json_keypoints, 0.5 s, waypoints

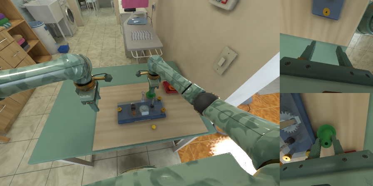R 551 -166 87, 1 0 -100, 100 -3 1, 32. L 432 137 192, -1 0 -100, -100 3 1, 60. Base. Head -10 51. Camera 130 -14 603, 62 -11 -78, -18 -98 0
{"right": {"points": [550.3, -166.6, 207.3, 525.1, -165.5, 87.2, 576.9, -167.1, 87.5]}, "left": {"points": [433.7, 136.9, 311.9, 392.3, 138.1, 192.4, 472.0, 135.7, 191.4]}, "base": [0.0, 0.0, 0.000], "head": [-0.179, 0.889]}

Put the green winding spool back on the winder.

{"right": {"points": [518.3, -159.9, 322.0, 496.7, -158.9, 201.8, 542.5, -160.4, 202.3]}, "left": {"points": [433.5, 137.0, 312.1, 392.2, 138.2, 192.6, 471.8, 135.8, 191.6]}, "base": [0.0, -0.1, 0.000], "head": [-0.180, 0.889]}
